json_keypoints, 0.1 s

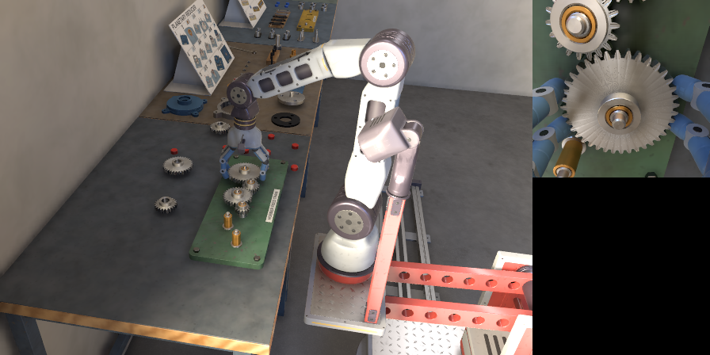R 640 -80 40, 0 0 -100, 99 12 0, 85, tips 18 -52 147, 18 49 147, -18 49 147, -18 -52 146. Base. Camera 403 1109 826, 12 -82 -55, -99 -17 3
{"arm": {"points": [640.0, -79.9, 160.1, 587.2, -85.8, 40.3, 691.9, -73.5, 39.9], "thumb": [18.2, -52.1, 147.1], "index": [18.4, 49.3, 146.7], "middle": [-18.4, 49.4, 146.6], "ring": [-18.4, -51.9, 146.5]}, "base": [0.0, 0.0, 0.000]}

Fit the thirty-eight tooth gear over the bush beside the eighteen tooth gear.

{"arm": {"points": [640.0, -79.9, 161.1, 587.4, -86.3, 41.3, 691.7, -73.1, 40.9], "thumb": [18.2, -53.1, 147.1], "index": [18.4, 50.3, 146.7], "middle": [-18.4, 50.4, 146.7], "ring": [-18.4, -52.9, 146.5]}, "base": [0.0, -0.1, 0.000]}
